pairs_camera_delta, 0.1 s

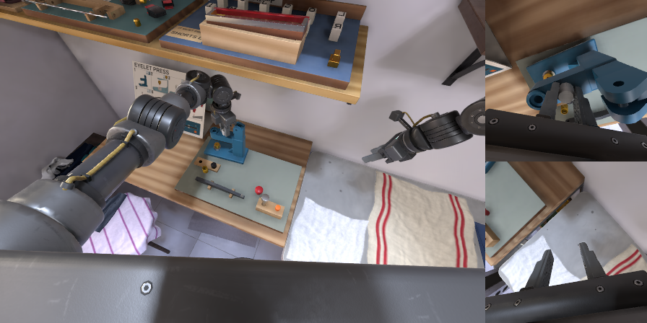R 442 -22 664, -23 26 94, 78 -52 34, 44. L -75 -130 824, 0 54 84, 60 67 -43, 23. Base. Head 2 57. Camera 1600, 0 -54 -84

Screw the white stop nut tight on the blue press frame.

R: position x=+0 y=+0 z=+0 | L: position x=-1 y=+0 z=-1 rotation rx=+0.0 ry=+0.5 rz=+0.8 grip=+11 | base forward=+0 left=+0 turn_left=+0.0 | head pan=+0.1 tilt=-0.1
